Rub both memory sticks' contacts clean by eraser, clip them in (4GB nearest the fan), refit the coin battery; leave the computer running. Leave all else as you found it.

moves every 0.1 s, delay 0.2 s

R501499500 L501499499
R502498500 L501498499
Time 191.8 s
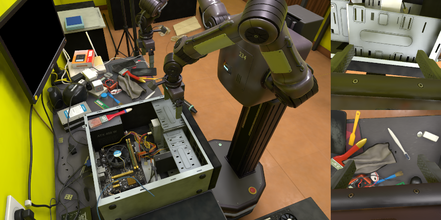C546 R477674506500600500540500408110e531583555 L508679426500600500460500592110e560564386

R502495499e498495499 L501495499e499496501
R502490499e498490499 L502490500e498491501
R501485500e498486499 L502486500e498487501
R502482500e498483499 L502483499e498484501
R502478499e499479499 L501478499e499481501
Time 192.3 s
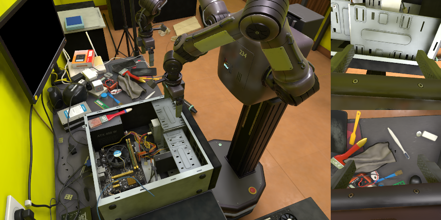C546 R477671506500600500540500408110e531581555 L508676426500600500460500592110e560561386

R502474499e500478499 L501474499e501479500
R501475500e499479499 L501476500e500480500
R501477500e499479499 L502478500e499480501
R501479499e498479499 L502479500e499480501
R501479499e498479499 L501479499e499480501
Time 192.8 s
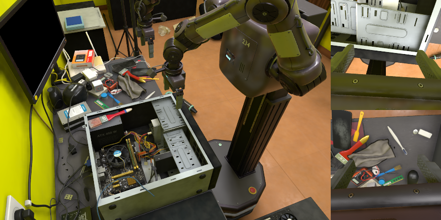C546 R478659506500600500539500408110e531570555 L508663426500600500460500592110e561551385

R501479500e498479499 L501479499e498481501
R502478500e499479499 L501479499e498480501
R502479499e498479499 L502480500e498481501
R502480499e498480499 L502481500e498481501
R501479500e498480499 L502479500e499481501
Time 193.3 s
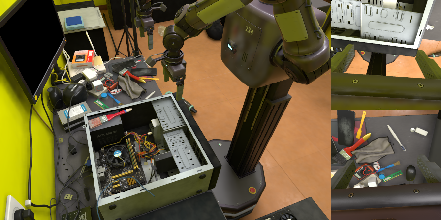C546 R477647506500600500540500408110e531559555 L508652426500600500460500592110e561539385

R501479500e498480499 L501479499e499481501
R502480499e498480499 L501480499e498481501
R502479499e498479499 L502480499e498481501
R502479500e498480499 L502480499e498481501
R502479500e498480499 L501479500e498481501
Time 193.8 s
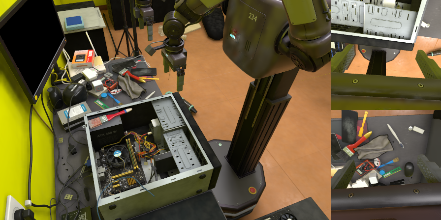C546 R477636506500600500540500408110e531548554 L508641426500600500460500592110e561528385

R502478499e498479499 L501478500e499481501
R501480499e498480499 L502480499e498481501
R501480500e498480499 L502481499e498481501
R502479500e498479499 L502480499e498481501
R502478499e498479499 L501478499e499480501
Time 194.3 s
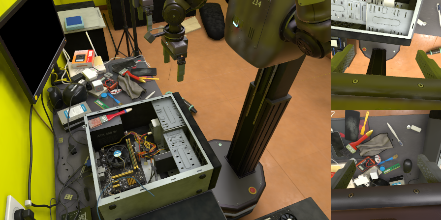C546 R477625506500600500540500408110e531537555 L509630426500600500460500592110e561517385

R502479499e498479499 L501479500e498480501
R502479499e498479499 L502480500e498481501
R502479500e498480499 L502480499e498481501
R502480500e498480499 L502480499e498481501
R501483499e497481499 L501482499e496482502
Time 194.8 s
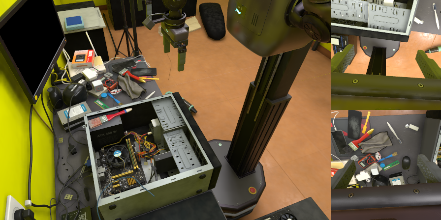C546 R477614506500600500540500408110e531525555 L508619426500600500460500592110e561506385

R502487499e496483499 L502487500e495485502
R502491500e497489499 L502492499e496491502
L502496499
hold
R502498499
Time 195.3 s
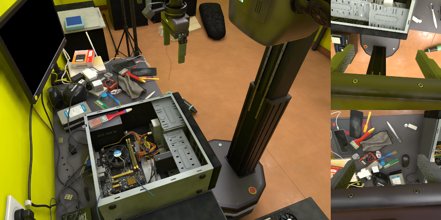C546 R477607506500600500540500408110e531516555 L508612426500600500460500592110e559497386

hold
hold
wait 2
L502500502501499500500
L504502505502497500500
L505504508503496500500
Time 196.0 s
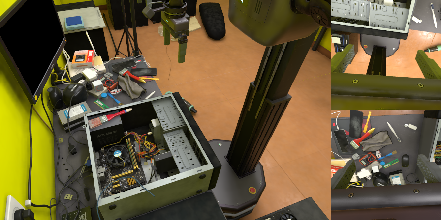C546 R477607506500600500540500408110e531516555 L509612426500600500460500592110e560497386

L507506510503495499500
L508506514504493498500e489510493
L509507517506491498500e487513489
L510507519507489498500e487514488
L512507521507488498500e487516489
